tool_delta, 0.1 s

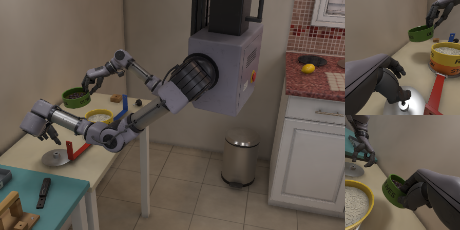R -374 760 1616, -35 93 -11, -89 -37 -27, 0, tips 15 41 123, 21 55 126, 5 56 125, -12 42 56, -28 39 51. L -469 851 1349, 35 88 31, 53 9 -84, 42, tips 15 -18 124, 23 -75 125, 5 -76 125, -11 -40 66, -27 -38 59. Base. Camera 932, 1 48 88, 100 -2 0

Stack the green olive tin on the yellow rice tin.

R539470472499508484500t506535479i498477489m500481489r500500500l500500500 L480524505498502487499t500500500i500500500m500500500r500500500l500500499 B500500500
